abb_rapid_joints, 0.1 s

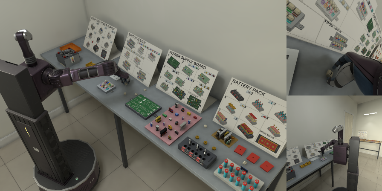R joints 94 52 -121 94 51 -75 117, 533 -340 19, 1 -2 -100, 50 -86 2, 16, tips 13 20 105, 13 59 105, 6 37 62, -9 34 55, -18 34 49. Torso joints 590. Base. Camera -810 -1262 1210, 67 39 -64, 46 -89 -6
MoveAbsJ [93.8,51.8,-121.2,94.3,51.4,-74.8,116.7], vmax, fine, tool0;
g_MoveTo 15.5;
Set_thumb [12.5,19.8,104.5];
Set_index [12.5,59.1,105.1];
Set_middle [5.6,36.7,61.9];
Set_ring [-8.5,34.2,54.9];
Set_little [-18.3,33.5,49.1];
Set_torso [589.6];
Set_base [0.0,0.0,0.0];

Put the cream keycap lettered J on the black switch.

MoveAbsJ [92.8,51.6,-121.2,93.8,50.8,-74.2,117.1], vmax, fine, tool0;
g_MoveTo 13.9;
Set_thumb [12.6,22.3,104.5];
Set_index [12.5,56.4,105.1];
Set_middle [5.5,36.7,62.0];
Set_ring [-8.6,34.3,54.4];
Set_little [-18.1,33.5,49.2];
